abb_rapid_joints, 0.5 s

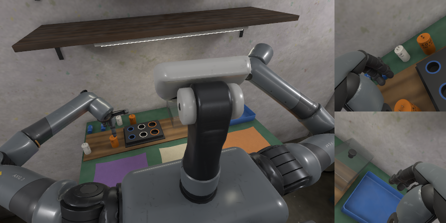R joints 15 79 15 129 75 -91 39, 499 -344 291, 0 0 -100, 100 0 0, 96, tips 17 -13 122, 29 106 124, 6 107 125, -18 107 121. L joints 61 75 -55 105 -120 70 -122, 590 213 127, 1 0 -100, -99 -17 -1, 72, tips 17 -3 124, 28 -93 125, 6 -90 124, -13 -40 67. Torso joints 587. Base. Camera -110 88 715, 78 -18 -61, -25 -97 -4
T_ROB_R: MoveAbsJ [14.8,78.5,14.6,128.7,74.7,-91.2,38.8], vmax, fine, tool0;
T_ROB_R: g_MoveTo 96.0;
T_ROB_R: Set_thumb [16.8,-12.7,121.9];
T_ROB_R: Set_index [29.1,105.9,123.5];
T_ROB_R: Set_middle [5.6,107.0,124.6];
T_ROB_R: Set_ring [-18.0,106.8,121.1];
T_ROB_L: MoveAbsJ [60.9,75.1,-54.9,105.4,-120.2,69.5,-121.8], vmax, fine, tool0;
T_ROB_L: g_MoveTo 72.0;
T_ROB_L: Set_thumb [16.9,-2.8,123.6];
T_ROB_L: Set_index [27.8,-92.5,124.7];
T_ROB_L: Set_middle [5.6,-89.9,124.4];
T_ROB_L: Set_ring [-13.1,-40.0,67.0];
Set_torso [587.3];
Set_base [0.0,0.0,0.0];

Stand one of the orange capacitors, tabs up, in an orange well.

T_ROB_L: MoveAbsJ [58.7,75.9,-55.8,105.2,-121.6,66.8,-121.7], vmax, fine, tool0;
T_ROB_L: g_MoveTo 65.1;
T_ROB_L: Set_thumb [17.0,-6.3,123.7];
T_ROB_L: Set_index [27.4,-87.9,124.8];
T_ROB_L: Set_middle [5.6,-87.6,124.6];
T_ROB_L: Set_ring [-13.1,-40.1,67.5];
